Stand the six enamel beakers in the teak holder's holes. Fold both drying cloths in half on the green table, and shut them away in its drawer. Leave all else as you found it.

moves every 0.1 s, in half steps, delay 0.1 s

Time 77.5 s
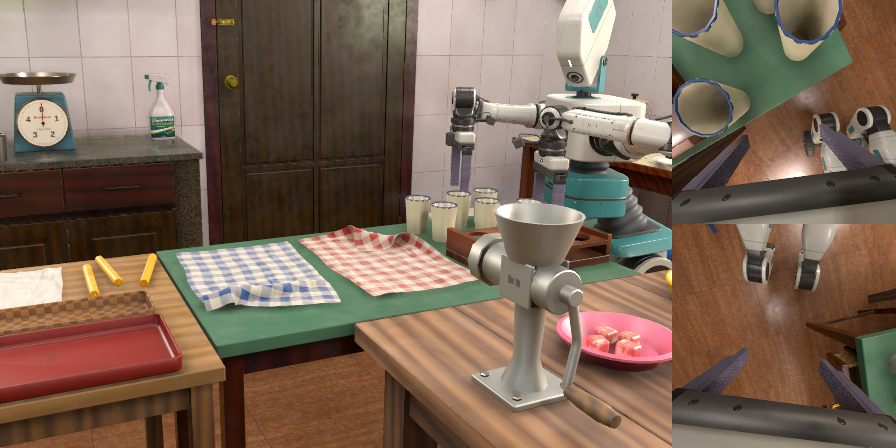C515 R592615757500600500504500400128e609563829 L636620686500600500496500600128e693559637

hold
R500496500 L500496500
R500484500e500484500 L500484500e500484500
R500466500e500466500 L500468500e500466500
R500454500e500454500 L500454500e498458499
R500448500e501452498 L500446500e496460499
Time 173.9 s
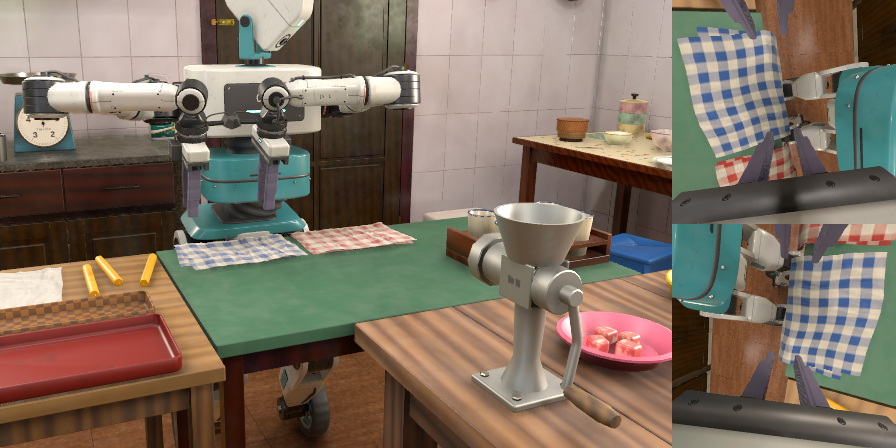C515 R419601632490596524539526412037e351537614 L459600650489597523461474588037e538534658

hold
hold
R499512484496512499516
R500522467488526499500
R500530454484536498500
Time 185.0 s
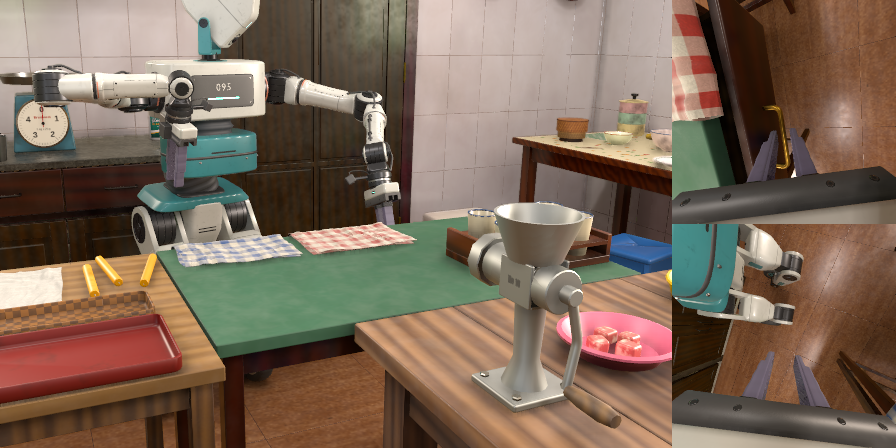C515 R393600707485597521559526423036e330536676 L538646705515593466463537585023e525558799

hold
hold
hold
hold
hold
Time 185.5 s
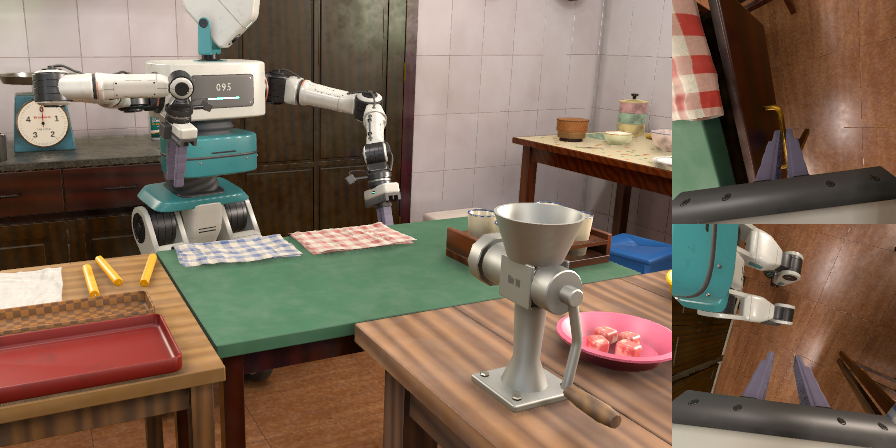C515 R393600707485597521559526423036e330536676 L538646705515593466462537585009e525558799

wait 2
L492500514
L487500530503502500500
L473500558506502502500e512484537
L460500588512502504500
L449500612515502507500
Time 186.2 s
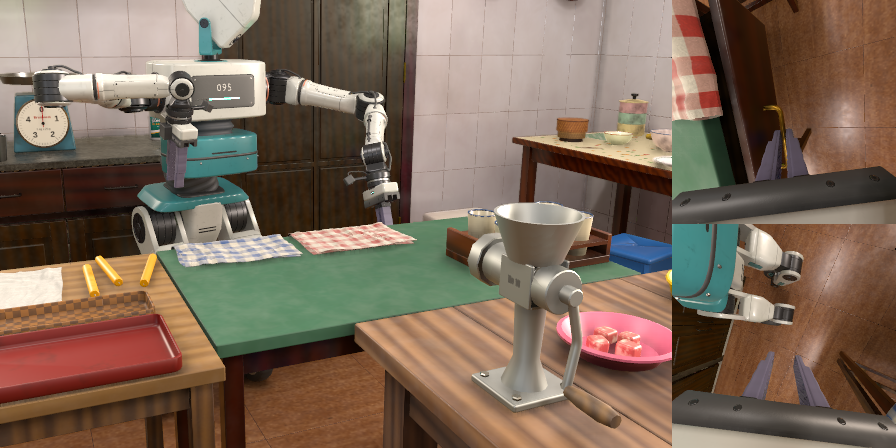C515 R393601707485597521558526423036e330536676 L537646707516592464462540584009e527557802

L446500618517502508500
R498498503 L448500619519502508500
L448500619519502508500
L447500621519504508500
L447500621519504508500
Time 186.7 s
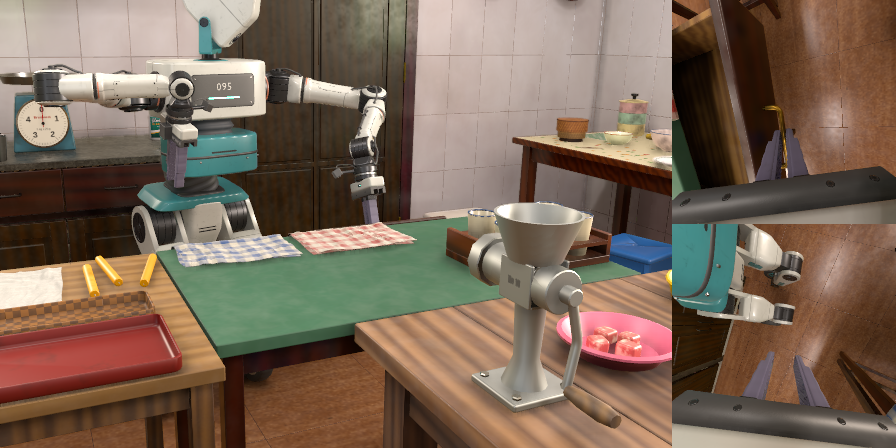C515 R393600707485597521559526423036e330536676 L528646728514594469461534586009e529555819

L447500621519502508500e499482567
L447500621519502508500
L447500621519504508500
L449500618519504508500
L455500604
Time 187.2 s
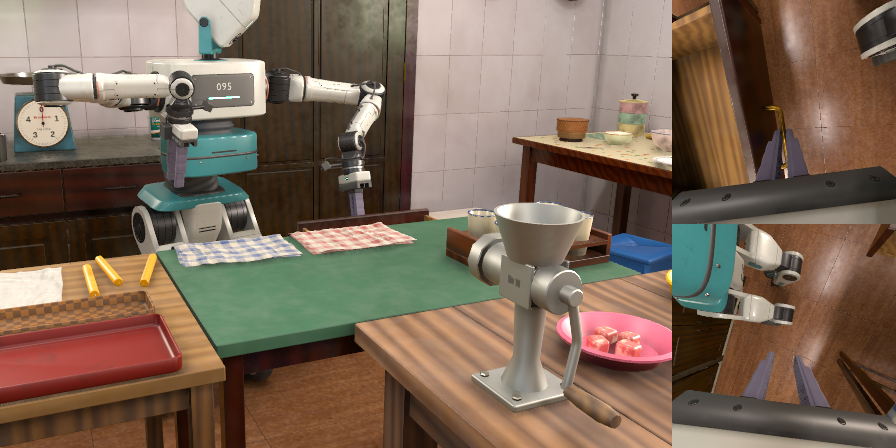C515 R393600707485597521559526423036e330536676 L518646750511596475460527588009e528553835

L463500587517502508500
L469500569
L475502559
hold
L481502544
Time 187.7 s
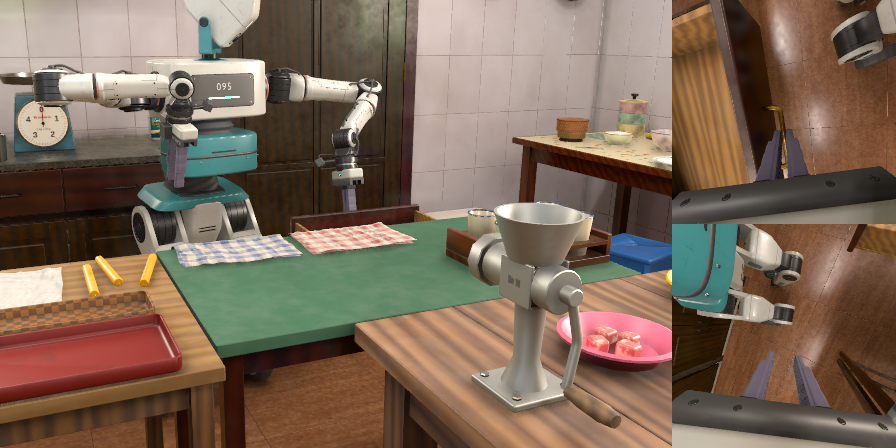C515 R393600707485597521559526423036e330536676 L513646762509597478460524589009e526552843

hold
hold
L483502542515502504513
hold
hold
L489498527
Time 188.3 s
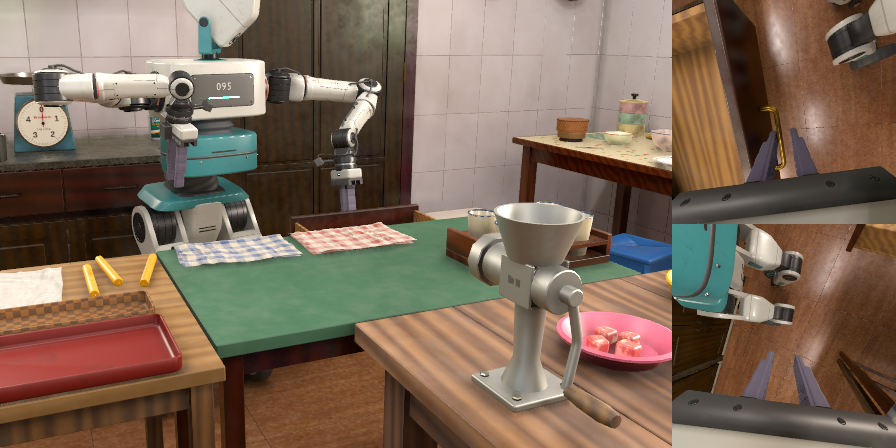C515 R393600707485597521559526423036e330536676 L512646764509598480460521589025e526552844

L489488527
L485468529511502506500
R508500496497500498540 L484442531514502505500
R527506488492502491540 L481418531515502507507
R553514478485502483540 L492404507509502505540
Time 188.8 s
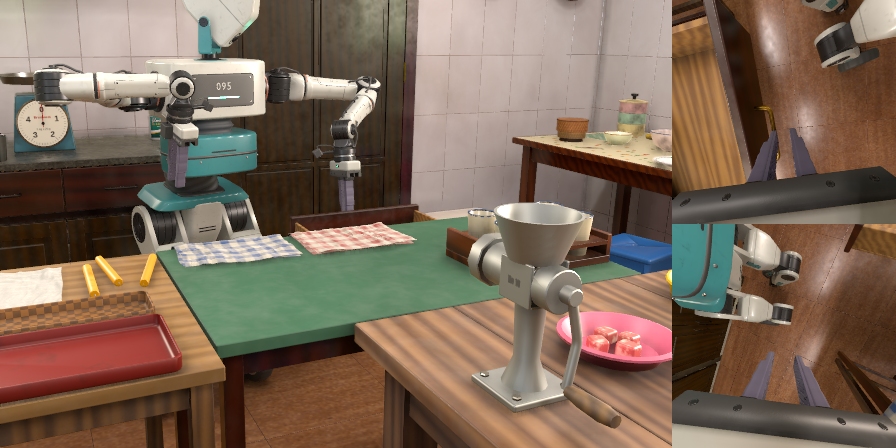C515 R395601707486597519559523423036e331536676 L510637768507599487460515591022e526550845

R579520463478502476540 L493408492509502505540
R593520456475504470529 L497420465498502499540e511476473
R600520453472504468500 L504440427483500492540e511480463
R602520453472504468500 L508458402473500489540e512488456
R602520453472504468500 L509468391467500487530
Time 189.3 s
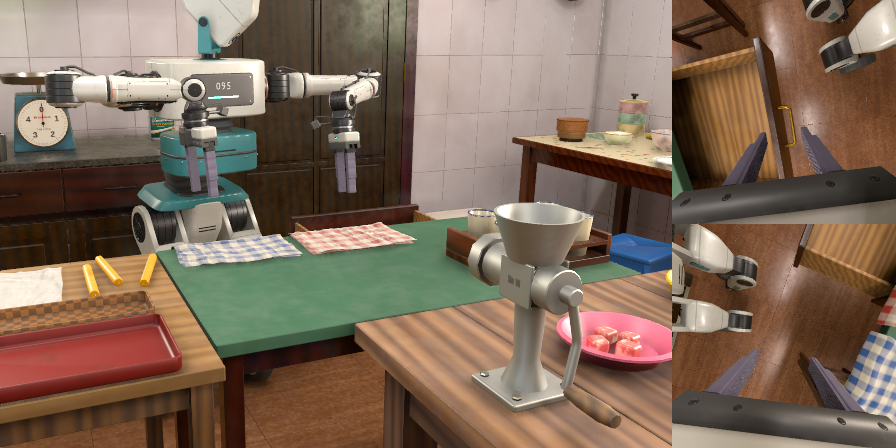C515 R418606696511599497558492419093e338537674 L509617758508598483461519590070e527544842

R602518453472504468500 L510470386465500486500
R602518453472502468500e543514493 L510474386465500486500
R601516452472502468500 L511480385468500485500
R600516453470504467500 L510490386470500487500
R600516453470504467500 L510502386471500488500
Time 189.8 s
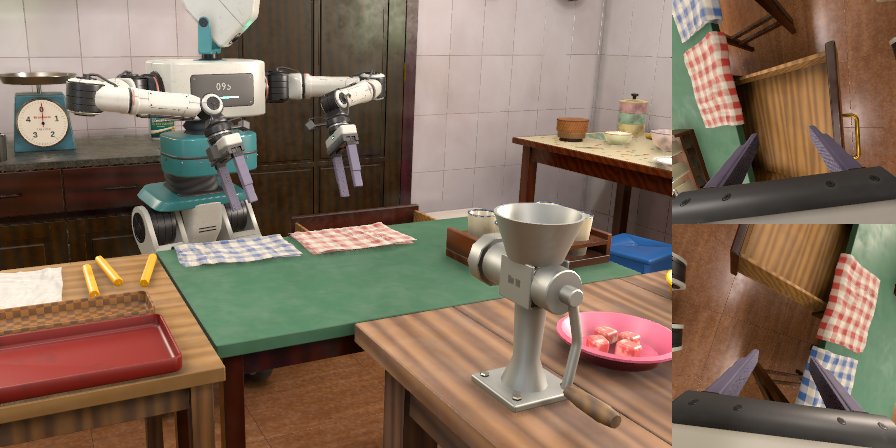C515 R445611683537588472548455425093e351541672 L512610726521587455466550580092e530544827

R600514453472504468500 L510514389473500489500
R592512457475504470500 L510518399477500490500e495520438
R577512463478502473500 L509518413481500492500
R556508473483502479500 L509514433485500493500
R535504484490500487500 L505510458489500494500
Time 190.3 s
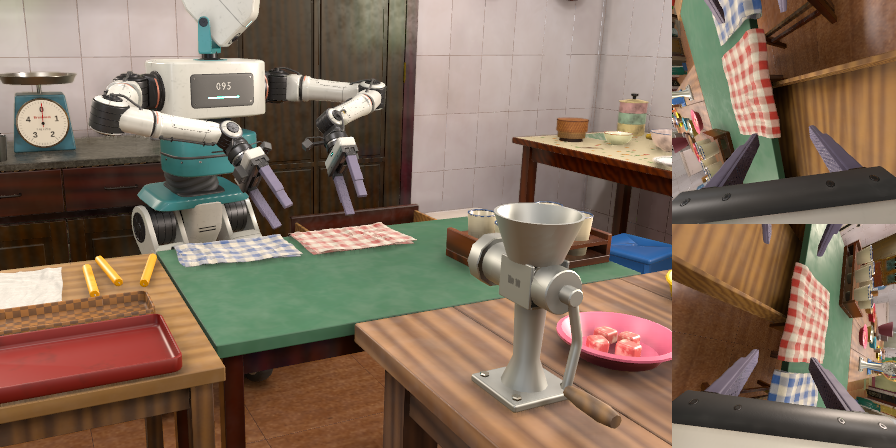C515 R469615672557567452531429437093e364552672 L515614699527574438471568568092e529550809

R520500490493500492500 L503506477492500497500
R511502493495500496500e509502502 L501502488
R505502496e507496501 L502502494
hold
hold
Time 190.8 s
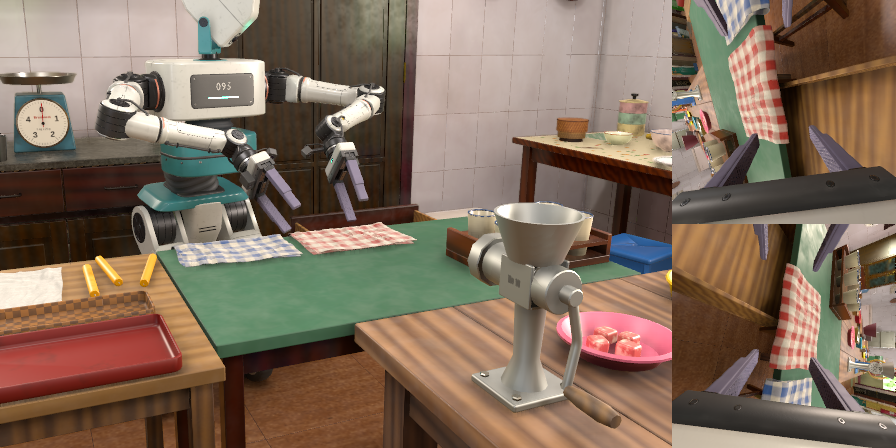C515 R474615670560562449527424440093e367555673 L515615694529570435473571565092e528553805

hold
L507506488
R501502498 L515516474
R509512489 L520522465
R519522479 L521522460
R525530471 L521522460
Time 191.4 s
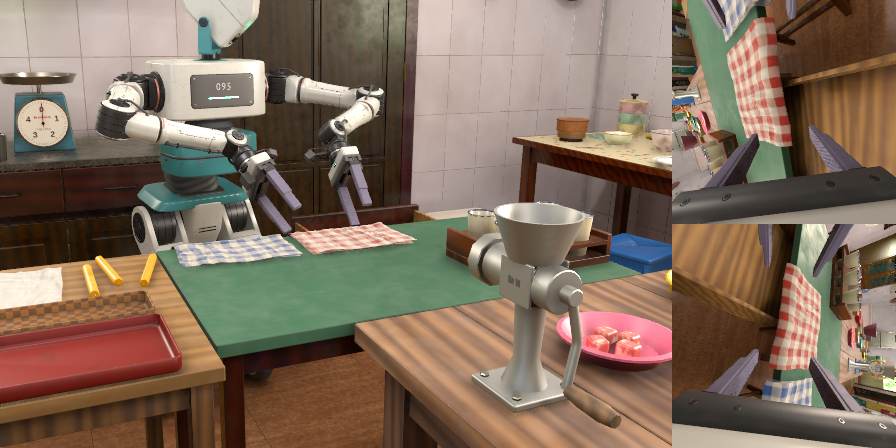C515 R474616669560562449527424440093e368555673 L518618690529570435473571565092e527555801

R526530470498500499460 L521522463500500500460
R521524476498500499460 L516516472498500499460
R515516484500500500460 L509510482498500499460
R507508491500500500460 L506504492500500500460
R502502497501500498471 L501500498500500500478
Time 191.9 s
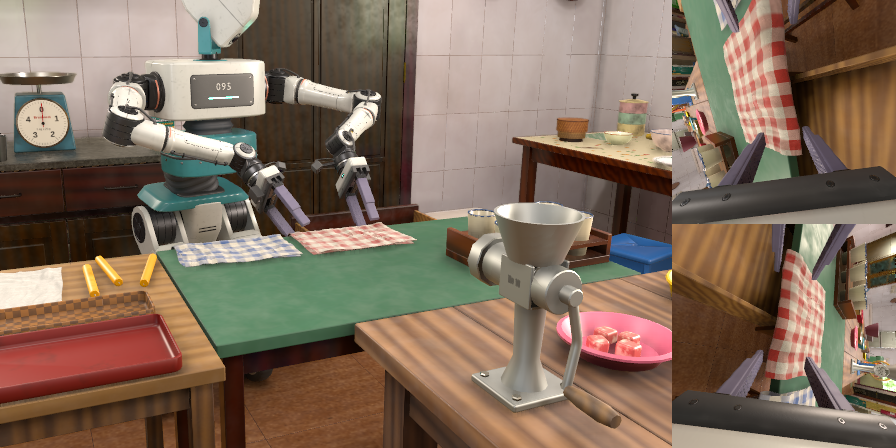C515 R480623662560561449527424441065e372559675 L523623681529570435473571565058e524557795

hold
R498498503
R494494511 L495494509e504490505
R492488517 L492488517
R496488512 L495488514
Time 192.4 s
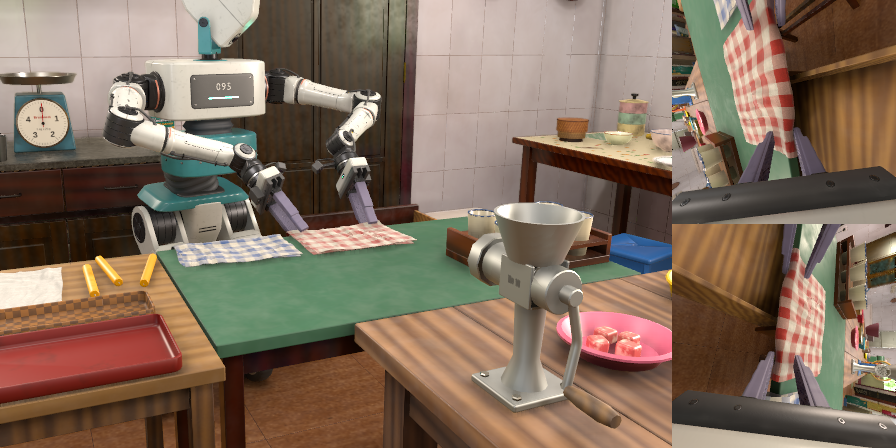C515 R480623663560561449527424440036e371559675 L523623681529570435473571565036e524557795

hold
hold
R500500500500500500464 L498500499500500500464
L498500499
hold
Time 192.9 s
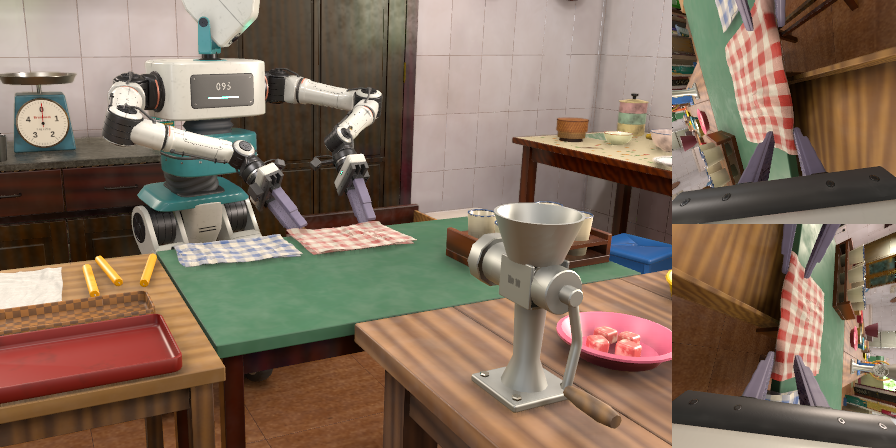C515 R480621664560561449526424440036e371558674 L522621683529570435473571564036e525556796

hold
hold
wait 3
R500502500500500500524
hold
hold
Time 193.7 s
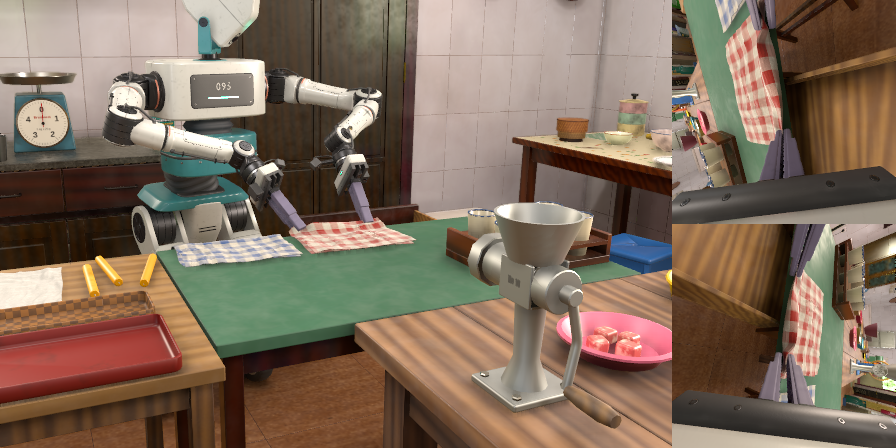C515 R480621664561561449526424441010e371559674 L522621683529570435473571564003e525556796

hold
hold
hold
R500498500
hold
R502500497
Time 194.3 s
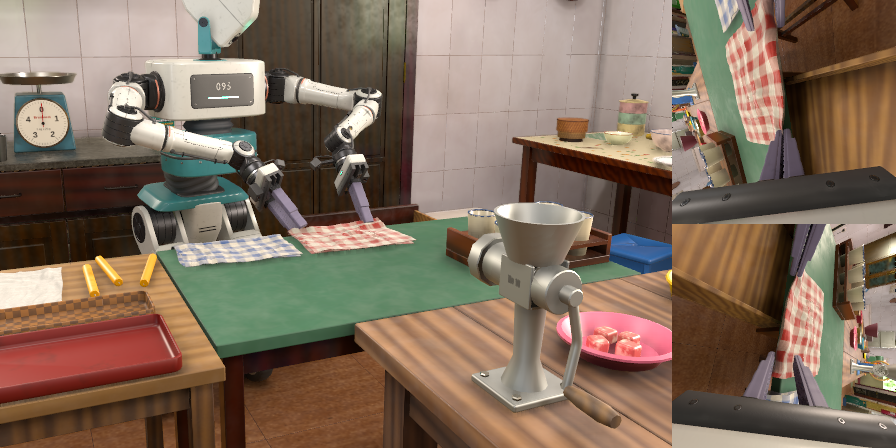C515 R480621664560561449526424440034e371559674 L522621683529570435473571565003e525556796

R506504495
R507504498
R506498505
R505494506
hold
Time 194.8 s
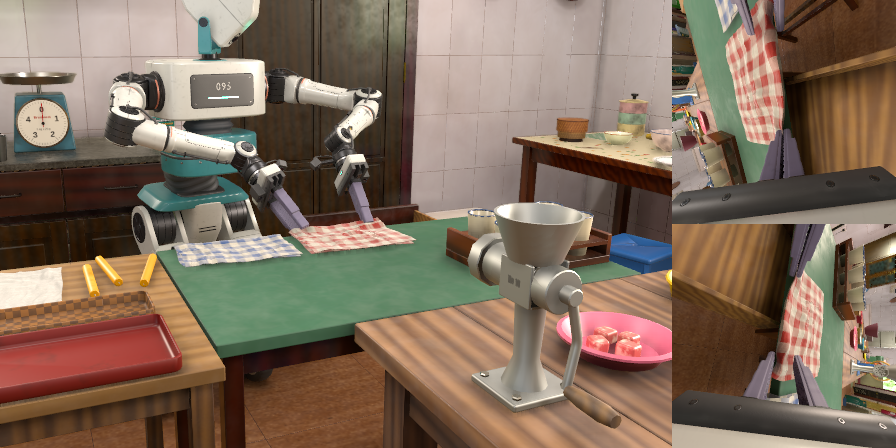C515 R481621664560561449526424440034e372559675 L522621683529570435473571564003e525556796

hold
R500500503500500500466
hold
R500500500
hold
hold
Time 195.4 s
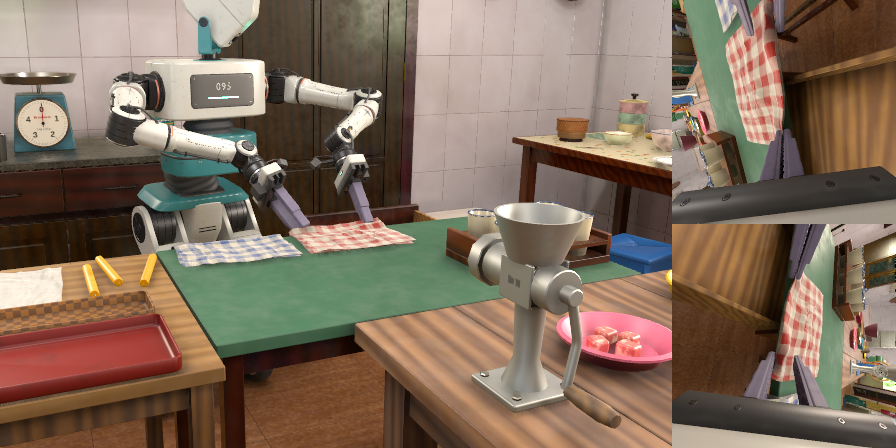C515 R481621665560561449526424440031e373559675 L522621683529570435473571564003e525556796

hold
hold
hold
hold
R500482497503500502500 L499482502503500502500
R500460500509500505500e499462494 L499460504508500503500
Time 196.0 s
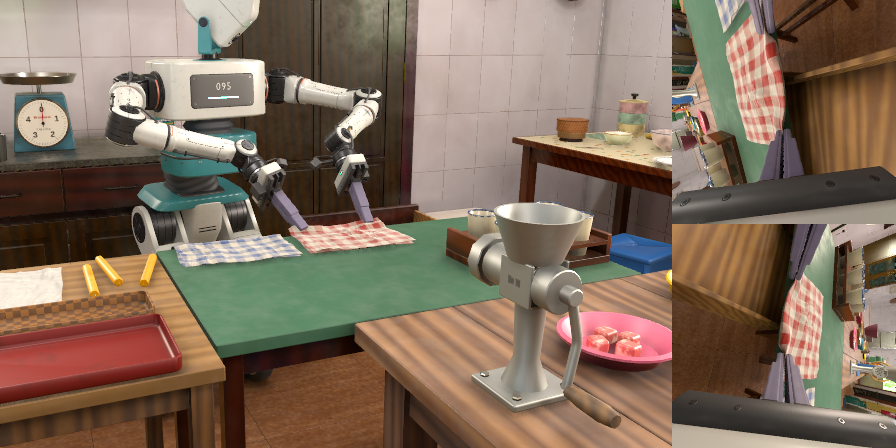C515 R481621665561561449526424440004e372559675 L522621683529570435473571564003e525556796

R498436503514502505500e498446493 L498434506511500506500
R497420508517502508500e495438494 L497418508514500505500
R497412508518500509500e495436496 L497412508515500507500e501468496
R497412508518500509500 L497412508515500507500
R495412509517500508500 L495412509515500507500e493432489
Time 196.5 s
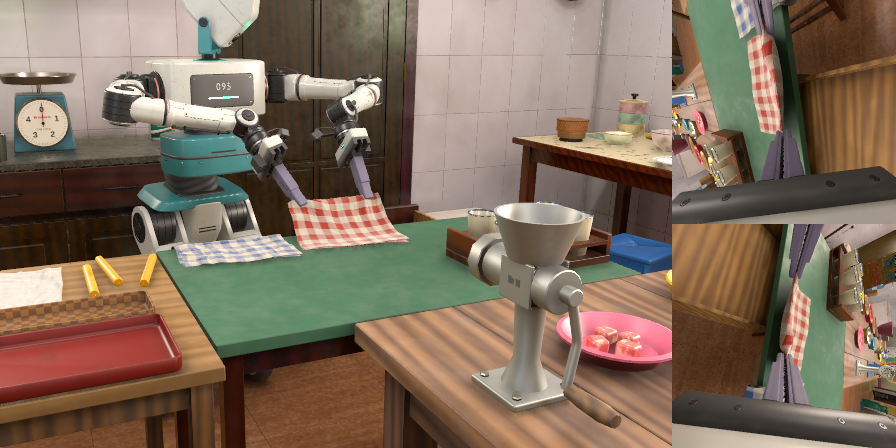C515 R481603666557570457530434431003e371545673 L521603685526577442470563571003e525546796

R495410509517500508500 L497410510515498507500
R503412512518500509500 L505412514515498507500
R517420518518500509500 L515420517515500507500
R540434531514500505500 L539432528512500507500
R564452542510500503500 L562450541509498505500
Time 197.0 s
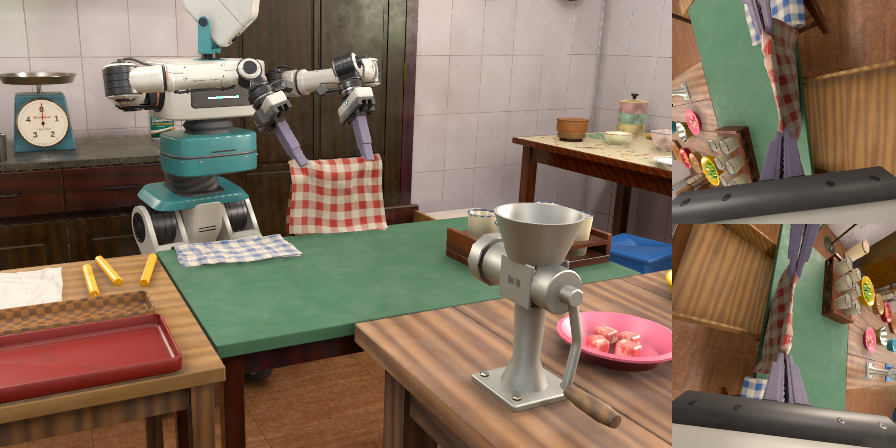C515 R481579670551581470535449422003e374531675 L522579688521586454466551579003e523531792

R582476548 L582476548
R589496551502500501500 L590498550e516502548
R590510550 L592512551
R588522546 L587520547
R577546537 L575546538
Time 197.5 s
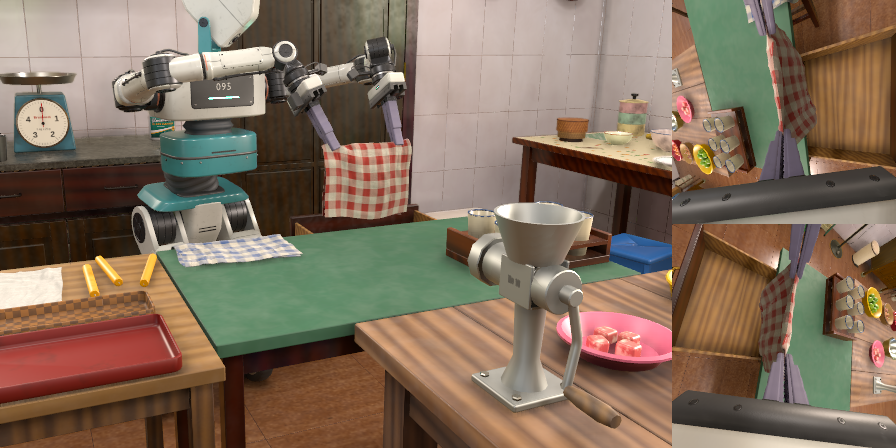C515 R503574683548584474536454419003e397528686 L543574701519588457464547581003e526530803

R560570527 L559570525
R535582510 L536580513
R516578499 L516576502
R504558498 L502558497e502516501
R501536498 L500536497
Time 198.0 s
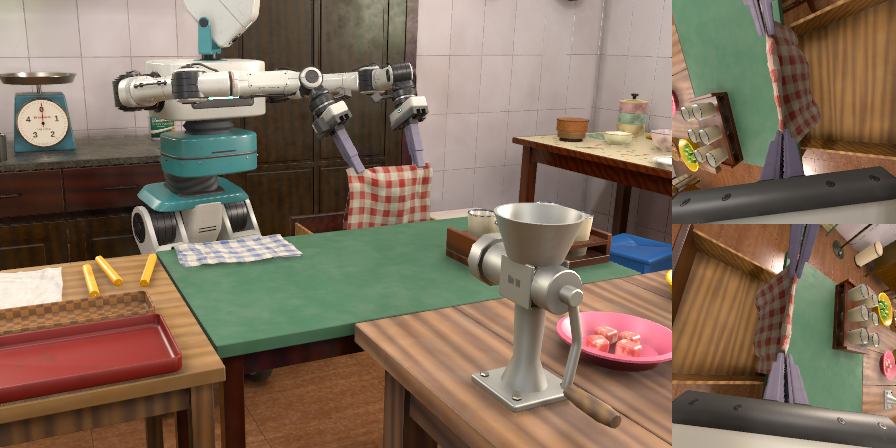C515 R516591688549583473536453419003e409537694 L556591707519588457464547581003e529539809

R498520499 L501518498
R498512499 L501510498
L500504500
hold
hold
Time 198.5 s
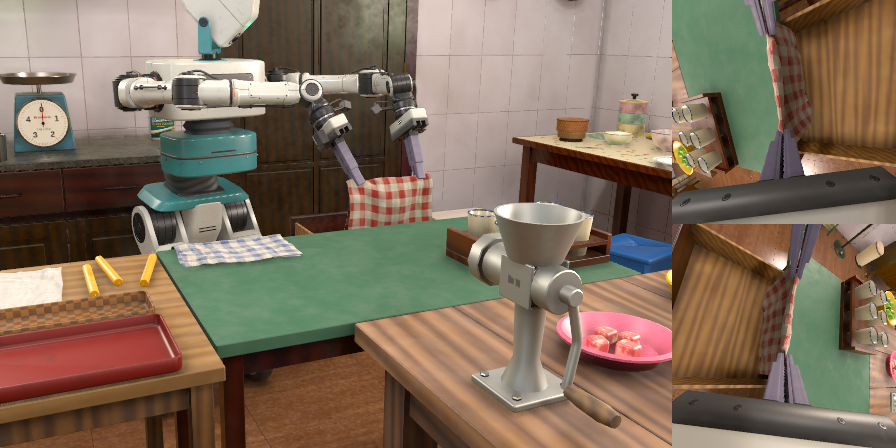C515 R516597688549583474536453419003e409540693 L557597706519588457464547581003e529541809

hold
hold
hold
hold
hold
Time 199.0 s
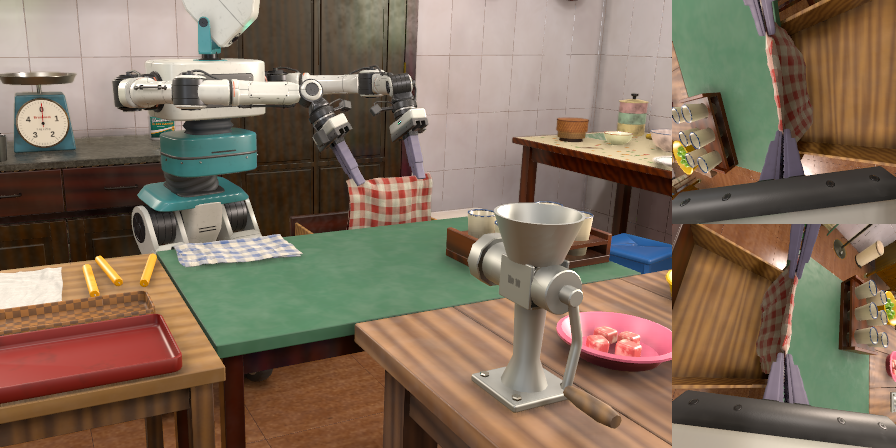C515 R516597688549583474536453419003e409539693 L557597706519588457464547581003e529541809

hold
hold
hold
hold
hold
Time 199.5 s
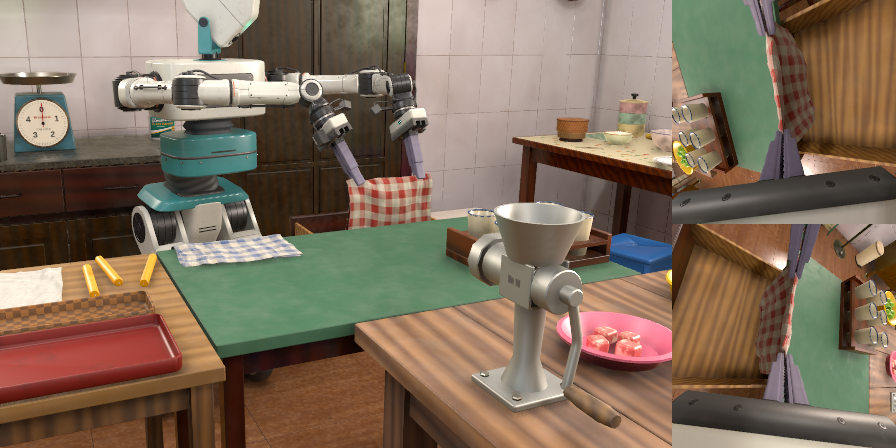C515 R516597688549583474536453419003e409539693 L557597706519588457464547581003e529541809

hold
hold
hold
hold
hold
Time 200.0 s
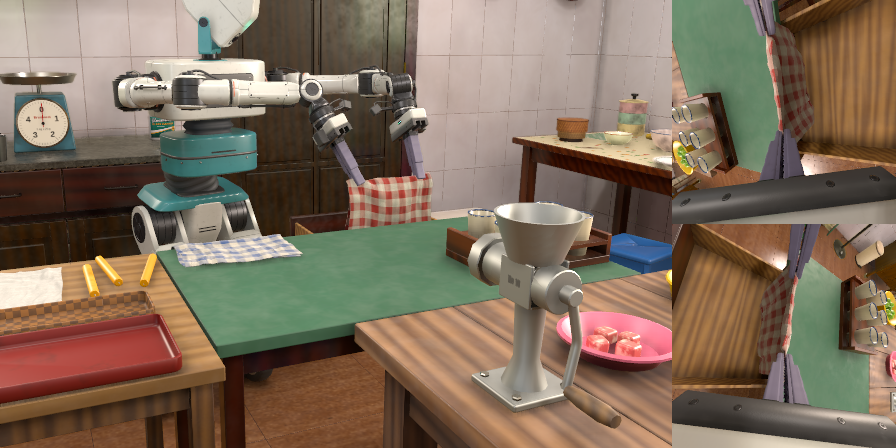C515 R516597688549583474536453419003e409539693 L557597706519588457464547581003e529541809

R501520498502500501500 L501520498502500501500
R501542498504500501500 L502542497504502501500
R501564498504500501500 L501564498506502502500
R498576503506500502500 L499574502508500503500
R489576524512500504500 L490576520509500505500
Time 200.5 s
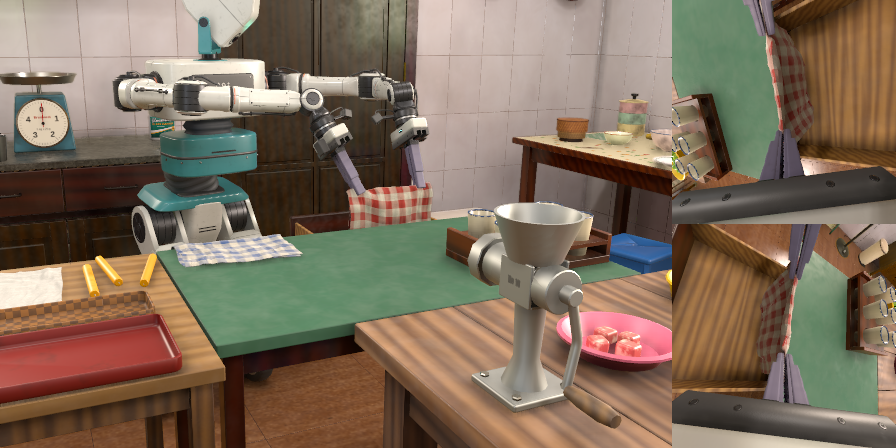C515 R517605688548584475536455418003e410544694 L557605706518590459464544582003e528544807

R481570541514500505500 L481570541514500505500
R477564553515500507500 L477564553515500507500e502512520
R476562557517500508500 L477562556517500508500e502508517
R476562557517500508500 L476564557517500508500
R474562556517500508500 L476562557517500508500
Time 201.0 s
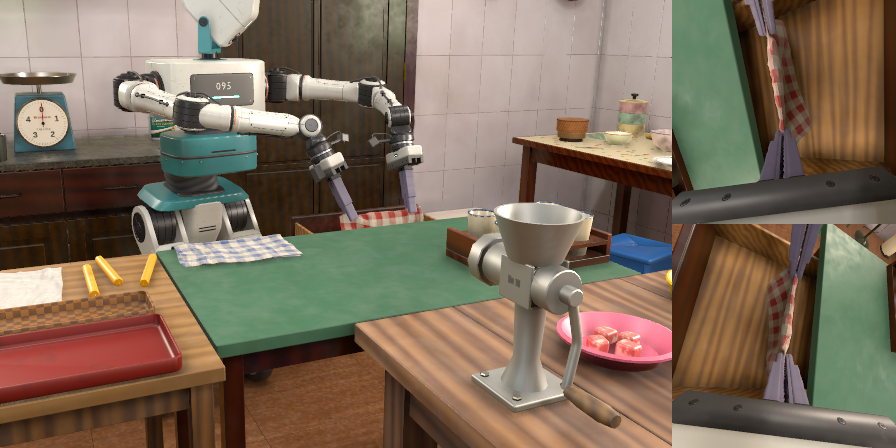C515 R512624699544589486538467413003e409553694 L552624716513595470462532587003e529549809

R474560556517500508500 L474560556517500508500
R474560556517500508500 L474560556517500508500
R476554557515500507500 L474554556515500507500
R477546556515500507500 L476546557515500507500
R476536554515500507500 L476538554515500507500
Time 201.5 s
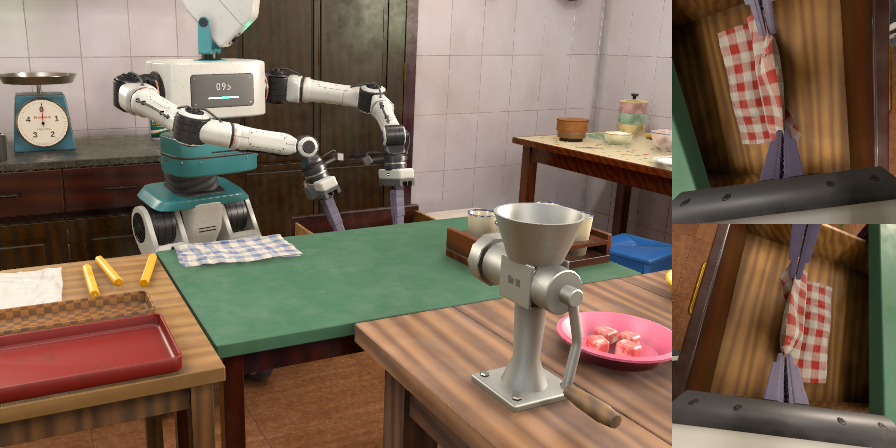C515 R505640714538593499539483410003e408563695 L545640732507599485460517590003e529554814

R478528551515500507500 L478528551515500507500e500502513
R478520544514500505500 L480520545514500505500e501496508
R482514539511498506500 L483514538512500504500
R488510526508498503500 L489510527508500503500
R495506516504500501531 L492506517503500502532
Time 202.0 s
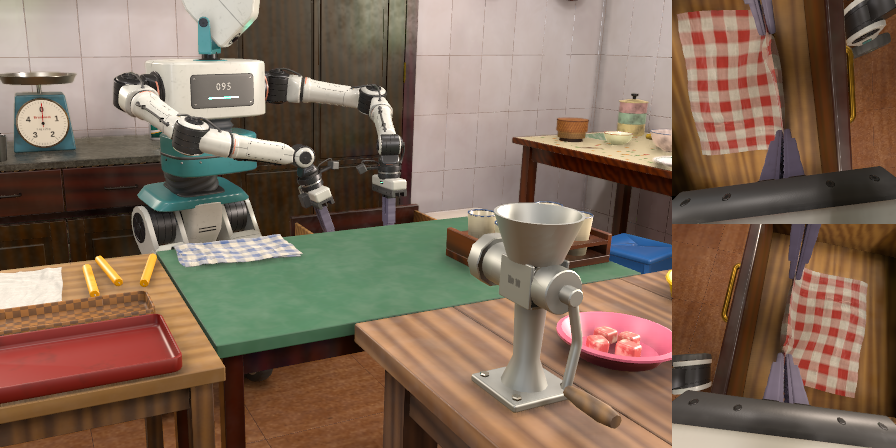C515 R499648727532594511540497409003e408568696 L540648745502600497460503592003e529555817

R497504508
hold
L500500500
hold
hold
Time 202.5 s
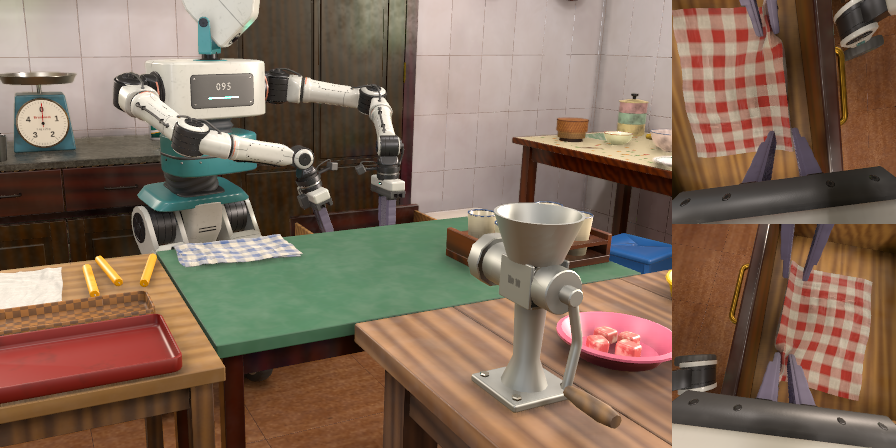C515 R498648729532594513540498409024e407569697 L539648747501600498460502592035e529555818

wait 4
L501500498
hold
hold
hold
R501478496 L501480496
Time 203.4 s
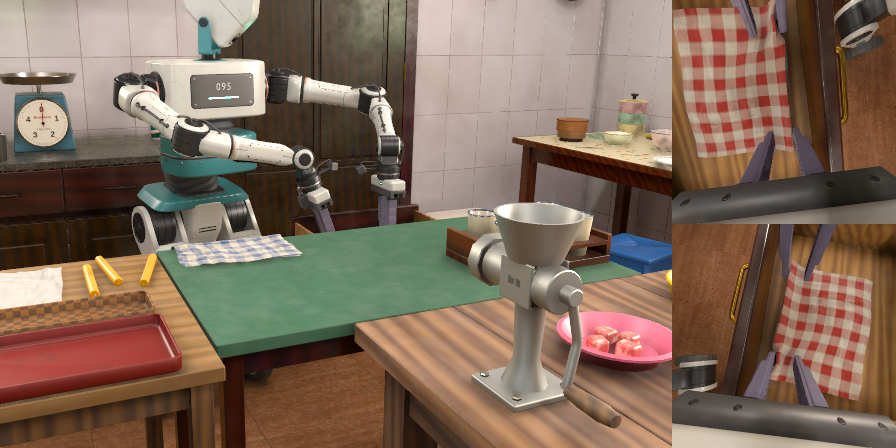C515 R498648729532594513540499409034e407569697 L539648747501600499460502592035e529555818

R505452491 L503456492
R507424485 L505430486
R508408481 L508412483
R507398478 L509400479
R503400477497500500500 L504402475e501462486
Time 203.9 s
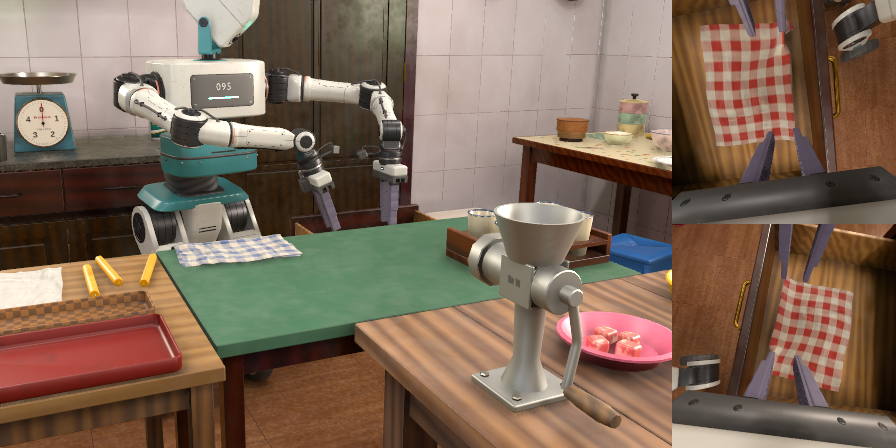C515 R500633726532594513540498408034e407561694 L540634744501600498460502592035e530550818

R482416461494500498500 L485414463496500499500
R456438443488500496540 L466432449490500497540
R434470429482500494540 L442464435482502497540
R424492426481500492540 L425490427478504496540e498494480
R416504425481500492540e407486450 L421502426478502496540
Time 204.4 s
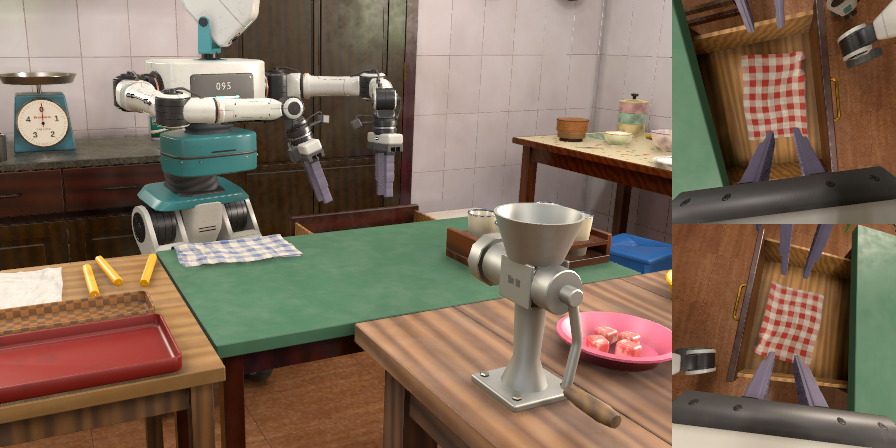C515 R491614714536593504540489409034e397549684 L533614732502600490461510591035e529544814

R415504424481500492537e403486458 L419502425477502497540
R416504425481500492500e400492466 L418504426477502497524
R418504426481500492500e400496473 L418504426477502497500e497506478
R416504425479500491500e395496482 L419502425475504496500e492516455
R416502425479500491500 L419500425476504494500
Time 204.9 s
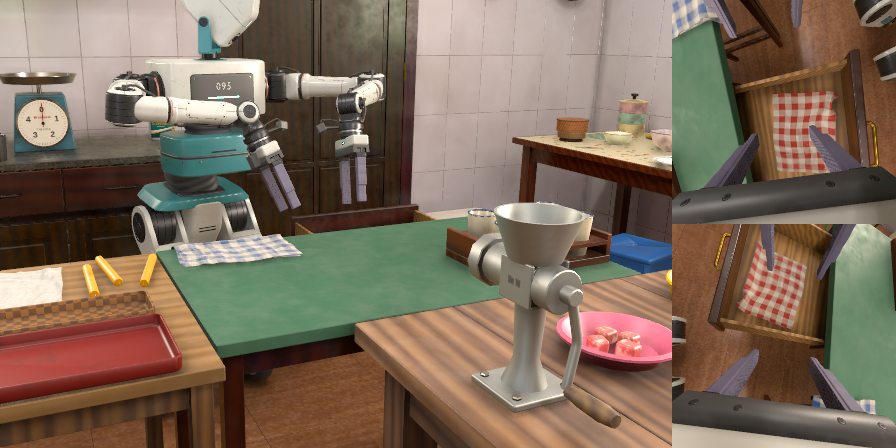C515 R469615693544589487538468413092e370547673 L511615712506595469463531588092e528544805

R416502425481500492500 L418500426478502496500
R415504427479500494500 L418502426477502497500
R416502425479500494500 L419502425475502496500
R416502425481500492500 L420500427475502496500e469518438
R416502425479500491500 L420500427475504496500e463520436
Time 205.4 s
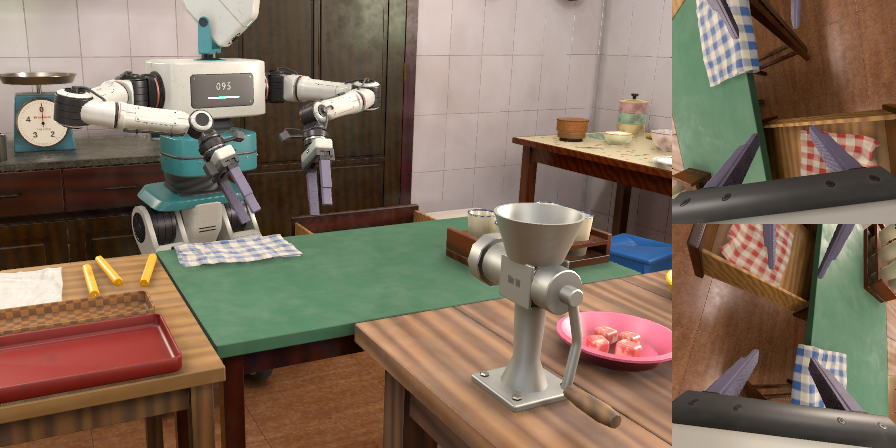C515 R446615672551581470535449421092e340548673 L489615691509586449467550580092e522549789

R415500427479500491500 L420500427475504496500e459526438
R415500427479500491500 L420500427478502496500e452526435
R418500426479502491500 L421498429478502496500
R425502434482502494500 L429500438478502496500
R436500443485500493500 L441500449482502497500
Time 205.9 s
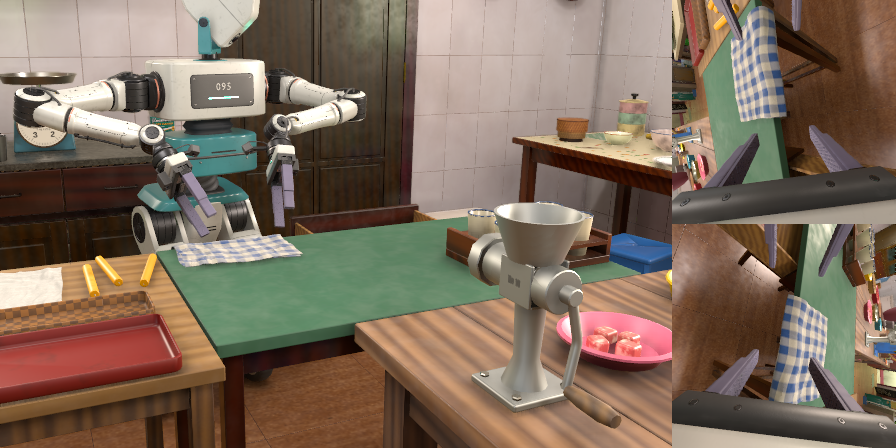C515 R422615652557569455530432433092e311549685 L467615671511573432471568568092e510556771

R455500460489500494500 L461500465488502499500
R473500476494500498500 L477498477493502499500
R485498486496500499500 L489500489496500499500
R493500492 L492500494497500500500
hold
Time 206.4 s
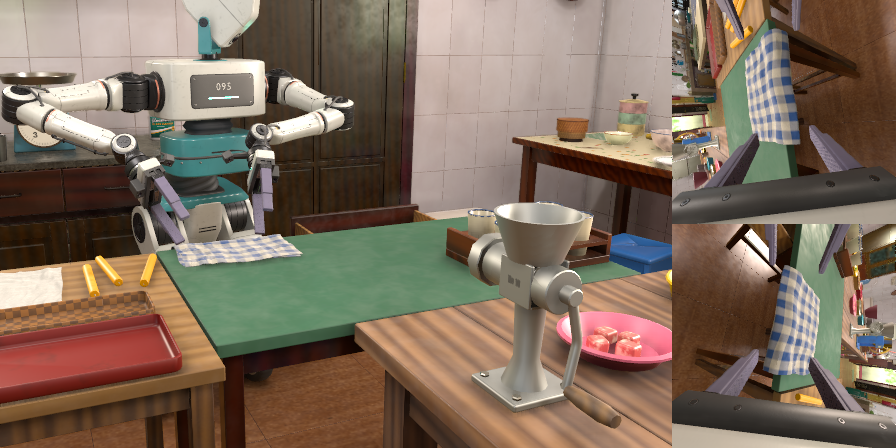C515 R411615642560562449527425440092e302549693 L456615662511565425473575561092e502560764

R500500500
hold
hold
R501506498498502499504 L500506497497500498504
R502512497497502498500 L501510496495500496500
R505516496496500499500 L499512494494500498500
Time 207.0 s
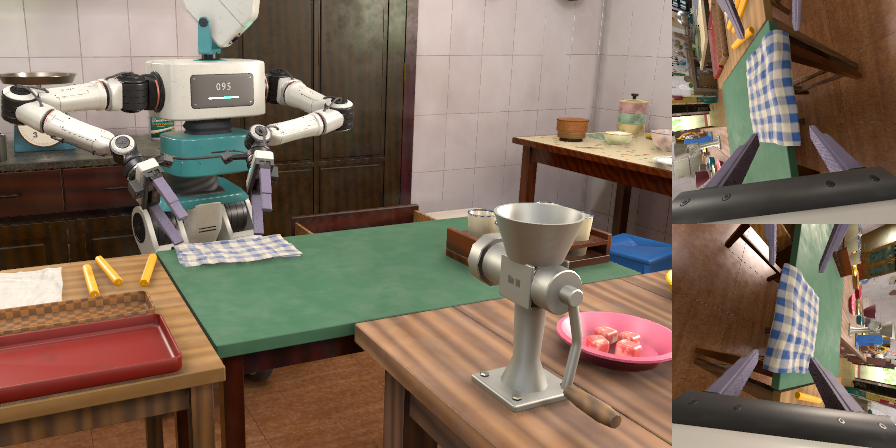C515 R411615641560561448526424440092e302549693 L456615662512564424474576560092e502561764

R507514498496498499500 L501512493494500498500
R504514498497498498500e500522503 L499512494494500498500e496508499
R504514495495500496500e497532508 L499510494
R505514496496500499500e498542509 L501508493497500498500
R507510498496500499500e497542510 L502508494497500498500
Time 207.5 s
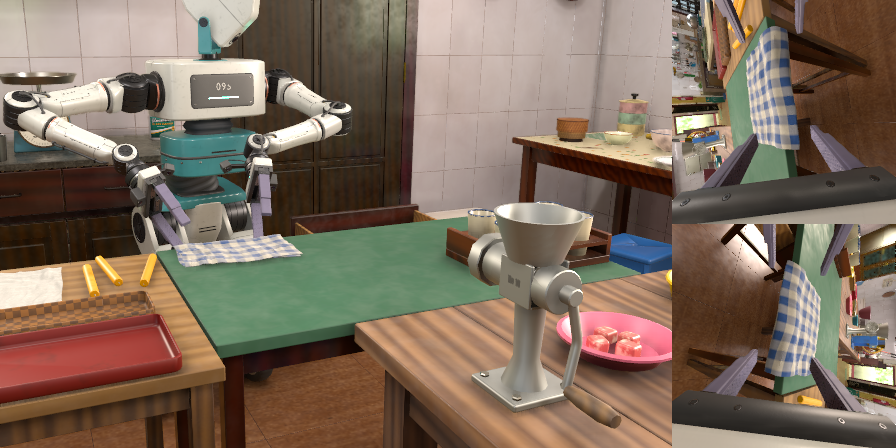C515 R412619641561558446525421444096e303553693 L456618660513560421475579556096e501564764

R499510494e493538515 L502508494
R501508493497500498500e495540516 L502508494497500500500
R504510495497500498500e498542516 L502506491496500499500
R502510494e498540516 L503506492497500498500
R501510493497502498500e501536516 L501506493497500498500
